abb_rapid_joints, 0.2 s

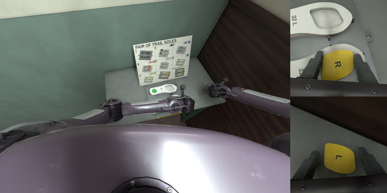R joints 62 68 -104 88 -18 -46 -46, 535 -507 882, 53 -48 -70, -67 -74 0, 73. L joints 38 -9 -85 75 -6 -84 -90, 428 -205 913, 59 -2 -81, -3 -100 0, 55. Torso joints 842. Base. Camera 119 -2 1533, 45 2 -89, 4 -100 0
T_ROB_R: MoveAbsJ [62.5,68.4,-104.2,87.7,-18.3,-45.7,-45.9], vmax, fine, tool0;
T_ROB_R: g_MoveTo 72.7;
T_ROB_L: MoveAbsJ [37.7,-9.3,-84.9,75.5,-6.1,-83.8,-90.3], vmax, fine, tool0;
T_ROB_L: g_MoveTo 55.3;
Set_torso [841.9];
Set_base [0.0,0.0,0.0];

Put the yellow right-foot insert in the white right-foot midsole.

T_ROB_R: MoveAbsJ [62.3,68.3,-104.0,87.5,-18.3,-45.6,-45.9], vmax, fine, tool0;
T_ROB_L: MoveAbsJ [37.7,-9.3,-84.8,75.4,-6.2,-83.8,-90.4], vmax, fine, tool0;
T_ROB_L: g_MoveTo 51.7;
Set_torso [840.8];
Set_base [-0.1,-0.2,0.0];
